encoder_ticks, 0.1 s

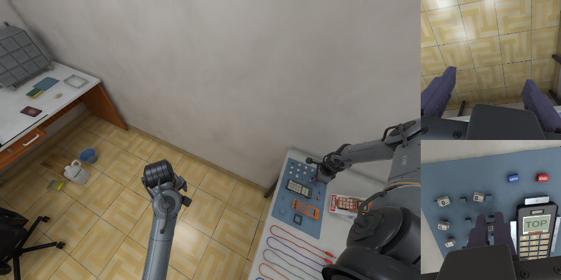R joints 1 84 -78 69 -13 14 -119, 105 -704 841, 0 0 -100, -41 91 0, 12. L joints 28 -13 -46 85 27 -115 21, 456 -81 1074, 0 0 -100, 0 -100 0, 94. Torso joints 606. Base. Camera 213 -49 1729, 43 -39 -82, -68 -74 0
2060,3005,1162,2836,1896,2209,699,12,2363,1905,1530,3010,2361,737,2282,94,606,0,0,2048

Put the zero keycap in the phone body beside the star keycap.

2074,3023,1173,2904,1866,2132,716,9,2363,1905,1530,3010,2361,737,2282,94,606,0,0,2048
